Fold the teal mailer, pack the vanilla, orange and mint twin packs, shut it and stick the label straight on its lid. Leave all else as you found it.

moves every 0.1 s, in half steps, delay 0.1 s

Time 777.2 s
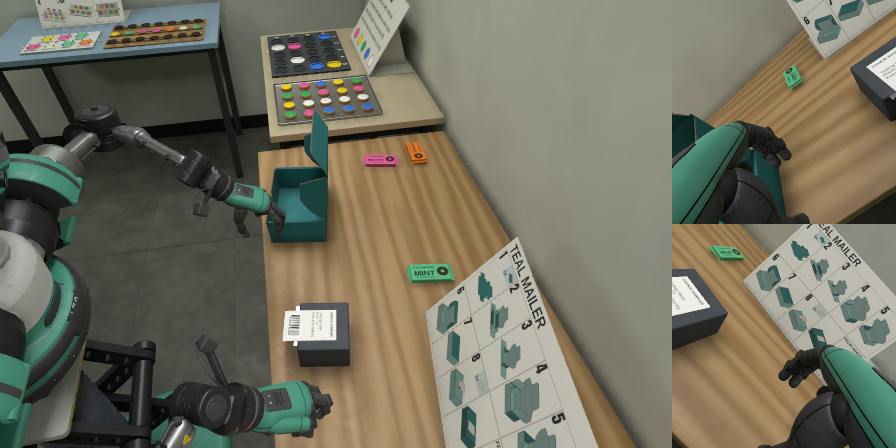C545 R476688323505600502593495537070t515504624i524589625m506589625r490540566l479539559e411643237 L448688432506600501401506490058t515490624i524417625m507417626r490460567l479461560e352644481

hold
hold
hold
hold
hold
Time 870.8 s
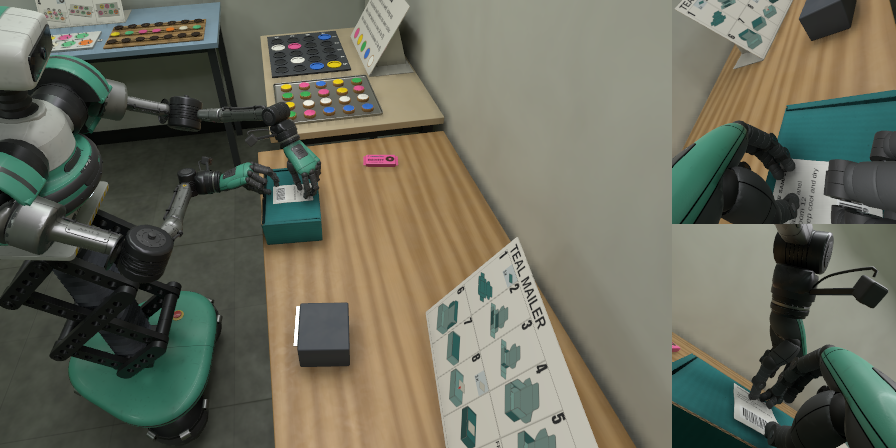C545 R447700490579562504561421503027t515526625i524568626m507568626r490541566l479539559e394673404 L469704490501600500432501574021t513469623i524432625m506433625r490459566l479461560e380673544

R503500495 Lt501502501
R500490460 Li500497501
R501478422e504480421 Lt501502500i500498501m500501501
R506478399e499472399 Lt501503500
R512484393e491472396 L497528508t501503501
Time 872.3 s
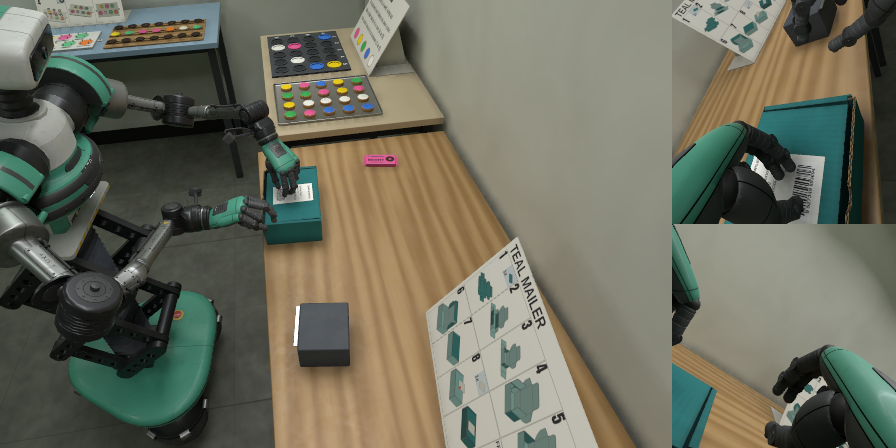C545 R450692447579562504562421503027t515526625i524568626m507568626r490541566l479539559e385660362 L453703490500600500432500573024t515473625i524433626m506434625r490459566l479461560e371676554

L497518501
hold
hold
hold
hold
Lm501499500
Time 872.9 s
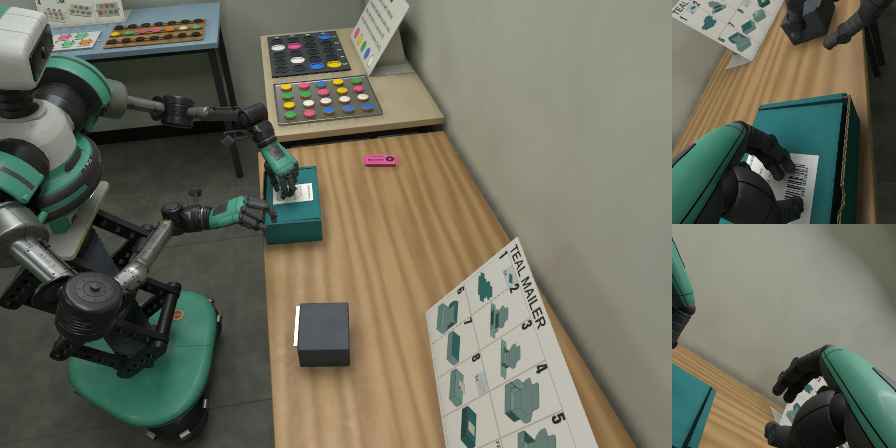C545 R450692447579562504562421503027t515526625i524568626m507568626r490541566l479539559e385660362 L453705490500600500432500573023t515473625i523434625m507434625r490459566l479461560e371677554

Lm501499501
Li501499500
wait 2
Lt499500499
Li501498501m500498501
R499500502
Lm500498502
hold
R500500500
hold
Rt500498500i500502500m500502500 L497512501t500503501i500494501m500494502
Rt500493500i500507500m500507500 L497490501501500503500t500509500i500487500m499487501
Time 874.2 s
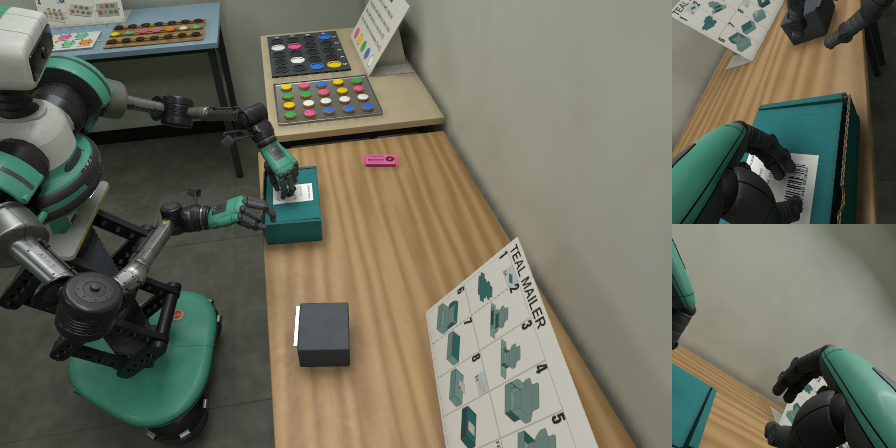C545 R450692447579562504562421503027t515526625i524568626m507568626r490541566l479539559e385661362 L453705490500600500432500573023t515473624i524434625m507434625r490459566l479461560e371677554

Rt500487500i500512500m500513500 L497464501t500514500i501479500m499480501
Rt501484500i500516500m500516500 L493432500498500499500t500517500i500480499m500477499
Rt501485500i500515500m500515500 L484418502t500515500m500487499
L475430512501492498500i499496500m501496499
L469450525500482500500
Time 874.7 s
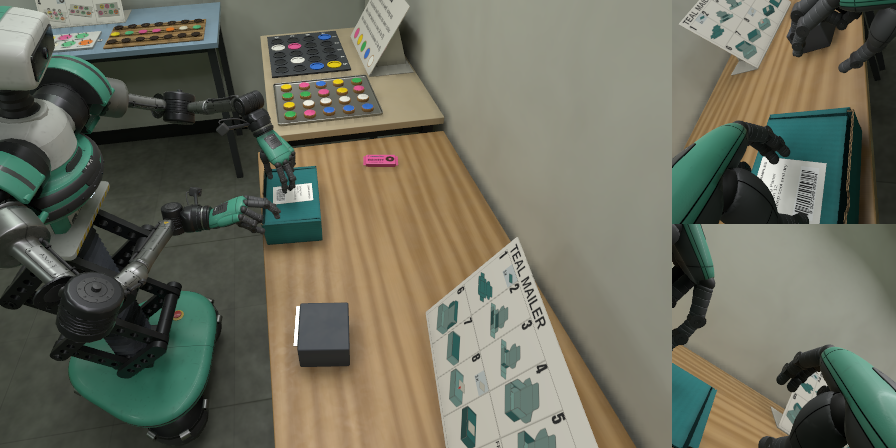C545 R450692447579562504562421503061t515509625i524585626m507585626r490541566l479539559e385661362 L451693490500600500432500573066t514491625i524411625m506409625r490459566l479461560e372674556

R500500500 L466476537498472499500
L465494546498466499500m500501500
L464502551499464497500
L463502552499464497500
L464502551499464497500
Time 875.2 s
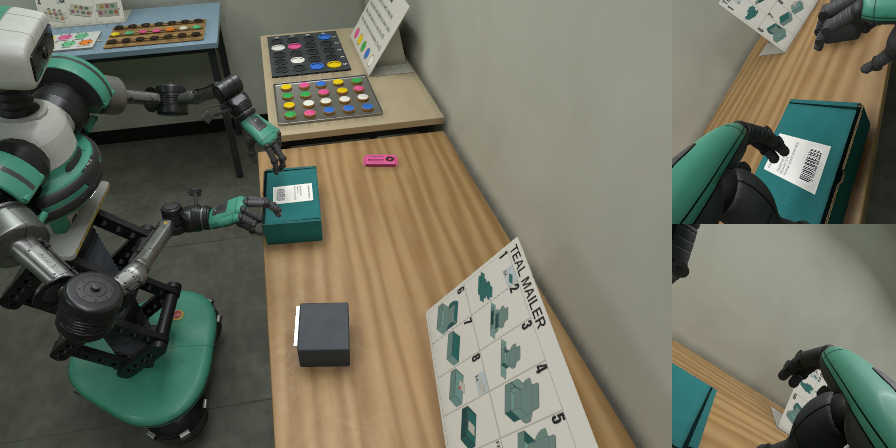C545 R450692447579562504562421503070t515504625i524589626m507589626r490541566l479539559e385660362 L443687498502600499418502557070t515496624i524410625m507410625r490459566l479461560e363672565

L464504551498464499500
L464504551500464500500
L462504551500464500500
L463502550499464497500
L467502547499466497500
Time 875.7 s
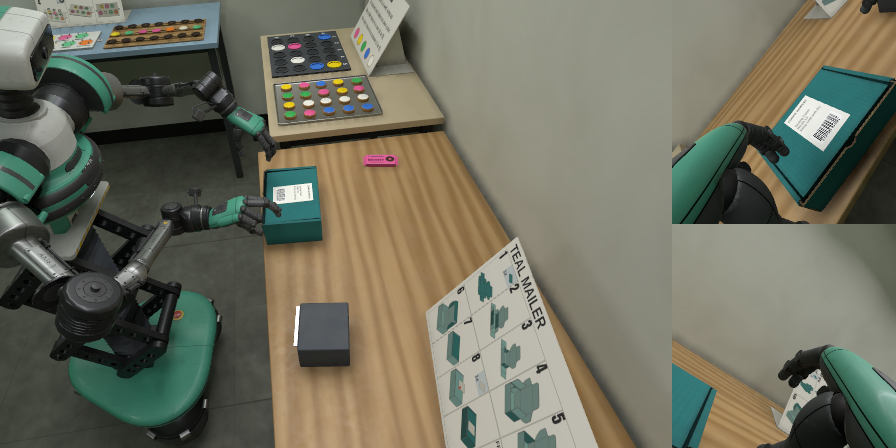C545 R450692447579562504562421503070t515504625i524589626m507589626r490541566l479539559e385660362 L434688511504600499404504528070t514496624i524410625m507411625r490459566l479461560e349669575

L478500531500478500500
hold
hold
hold
hold
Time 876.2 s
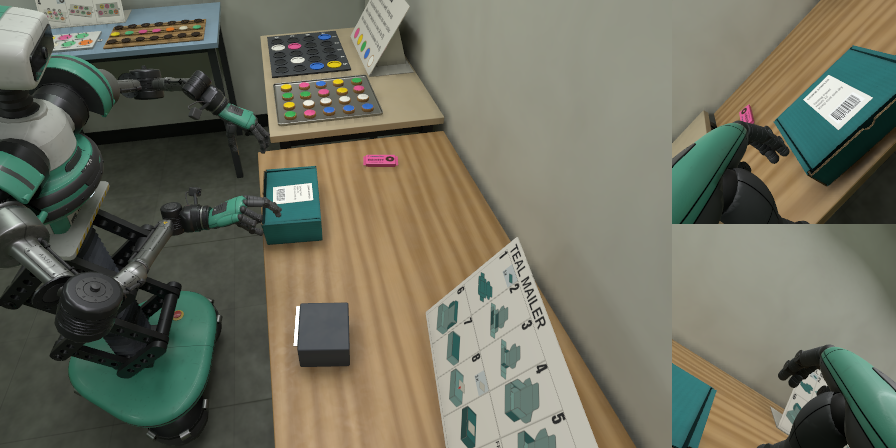C545 R450692447579562504562421503070t515504625i524589626m507589626r490541566l479539559e385660362 L428688519505600499400505509070t514496624i523410625m507411625r490459566l479461560e343666579

L500500500
R497498501
hold
hold
hold
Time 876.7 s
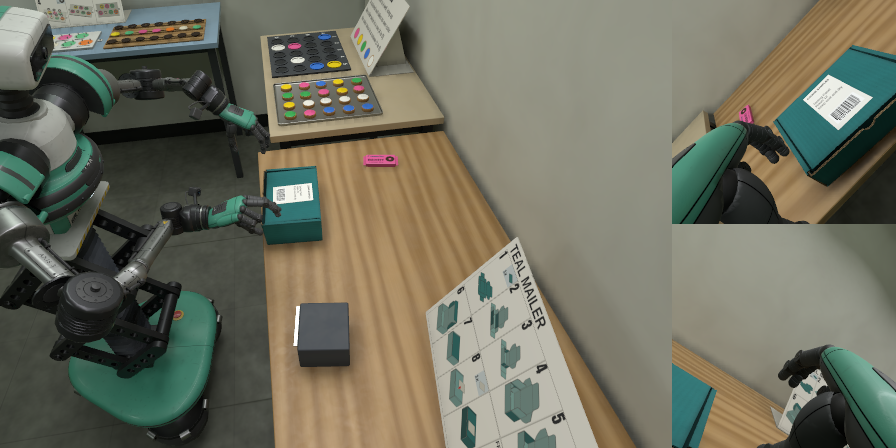C545 R450692447579562504562421503070t515504625i524589626m507589626r490541566l479539559e385661362 L429688519505600499401505509070t514496624i523410625m507411625r490459566l479461560e343666579

hold
hold
hold
hold
hold
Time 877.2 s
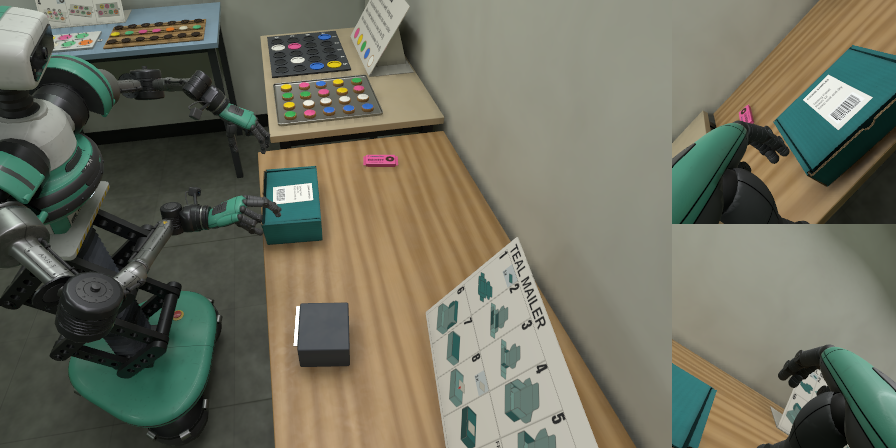C545 R450692447579562504562421503070t515504625i524589626m507589626r490541566l479539559e385661362 L429688519505600499401505509070t514496624i523410625m507411625r490459566l479461560e343666579

done
